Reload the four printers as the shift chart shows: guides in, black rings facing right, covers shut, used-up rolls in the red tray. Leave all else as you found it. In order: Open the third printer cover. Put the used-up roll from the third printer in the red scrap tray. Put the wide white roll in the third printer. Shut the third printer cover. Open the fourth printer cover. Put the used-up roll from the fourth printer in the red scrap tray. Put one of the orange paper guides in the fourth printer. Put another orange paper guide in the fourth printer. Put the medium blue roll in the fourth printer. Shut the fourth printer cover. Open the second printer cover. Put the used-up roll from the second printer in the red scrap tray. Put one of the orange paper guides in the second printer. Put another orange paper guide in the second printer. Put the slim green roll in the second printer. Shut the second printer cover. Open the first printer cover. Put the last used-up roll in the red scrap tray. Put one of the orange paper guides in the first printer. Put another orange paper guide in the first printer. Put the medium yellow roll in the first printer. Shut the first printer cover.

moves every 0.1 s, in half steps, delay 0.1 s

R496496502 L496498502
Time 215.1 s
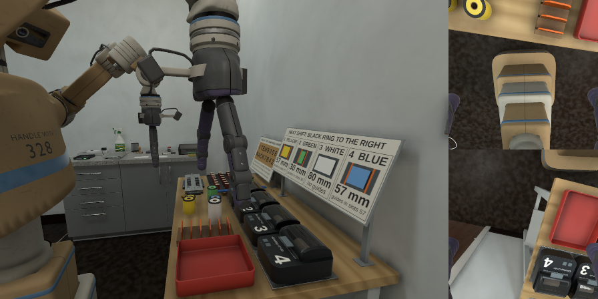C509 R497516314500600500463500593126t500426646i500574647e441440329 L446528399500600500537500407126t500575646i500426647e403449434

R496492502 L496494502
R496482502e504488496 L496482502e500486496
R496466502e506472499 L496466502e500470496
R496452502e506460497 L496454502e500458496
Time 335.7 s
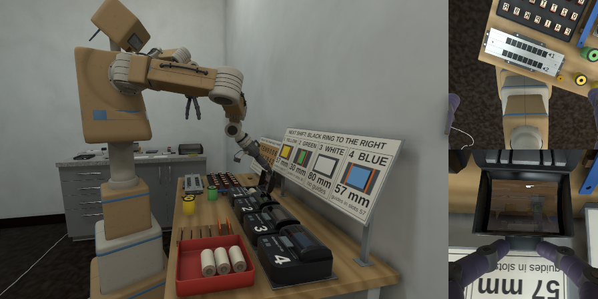C509 R546554460563576512482500598023t500481645i500520646e499476401 L459498513500600500555500416126t500575646i500426647e409419539

R494486497t500496500i500500499
R486478496500498502500t500488501i500510501
R467480492499500506500t500482501i500517501
R449496490497500512500t500485501i500517501
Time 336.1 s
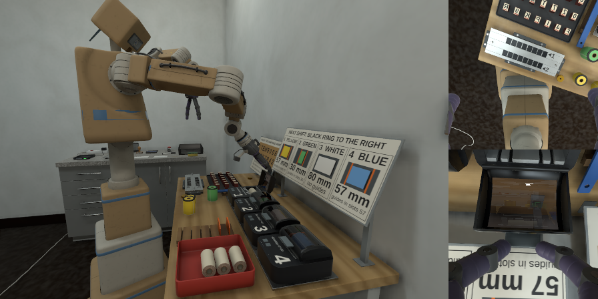C509 R544552460562577512481500598033t500474646i500524646e499475400 L459498513500600500555500416126t500575646i500426647e409419539

R443520492496500516500t500491500
R446542494496500518500
R458558495496500522500
R470562495495500524500
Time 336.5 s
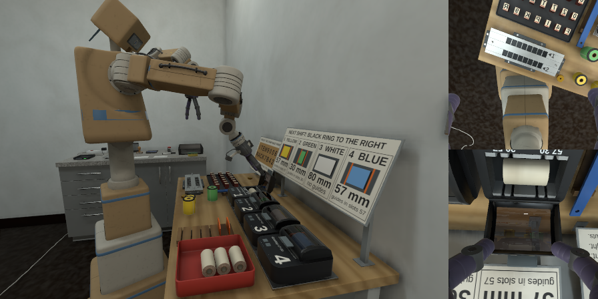C509 R534558458554584511481500598059t500462646i500537647e499478401 L459498513500600500555500416126t500575646i500426647e409419539

R478560496496500522500e498518516
R484552498496500518500
R492528501499500512500
hold
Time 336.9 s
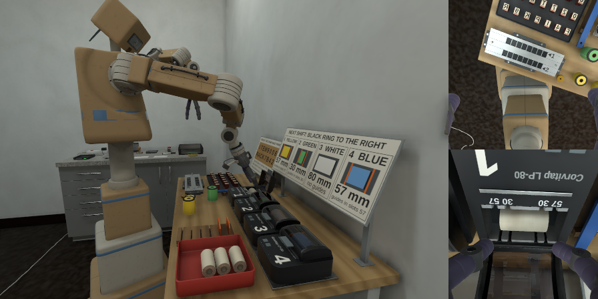C509 R530569457542590508481500598060t500462646i500538647e499481403 L459498513500600500555500416126t500575646i500426647e409420539

R496496500
hold
hold
hold
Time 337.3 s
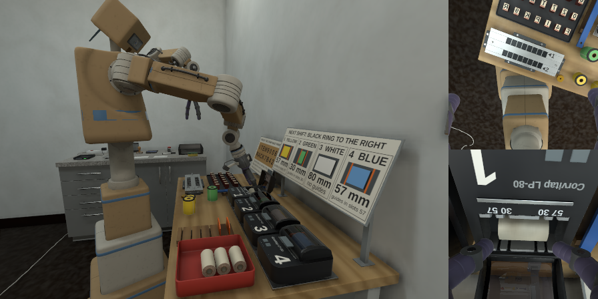C509 R530571457540591508481500598060t500462646i500538647e499481403 L459498513500600500555500416126t500575646i500426647e409420539

R502518500
R504536500498500498500t500505500i500495500
R502530500
R500512500t500505500i500495500
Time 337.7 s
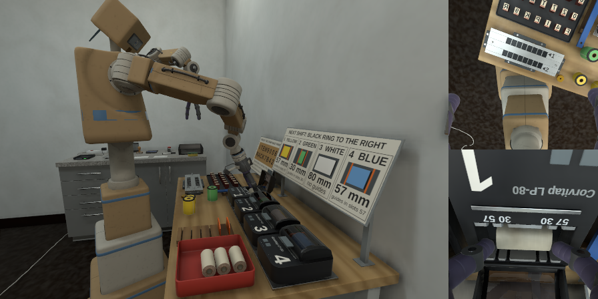C509 R531576457540591507481501598054t500464646i500535647e498484405 L459498513500600500555500416126t500575646i500426647e409420539

Rt500502500
Rt500507499i500490498
Rt500512497i500482496
R496500502t500514497i500480495
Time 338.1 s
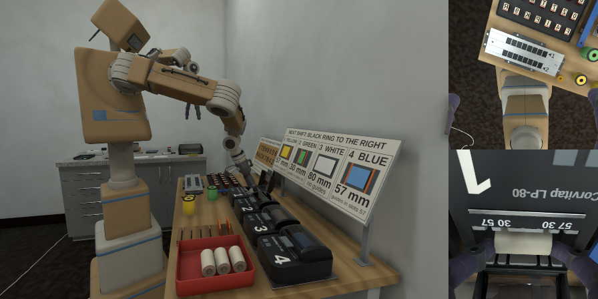C509 R531577457540591507481500598051t500466646i500533646e498484405 L459498513500600500555500416126t500575646i500426647e409420539

Rt500515497i500480495
hold
R496494500
R496472500
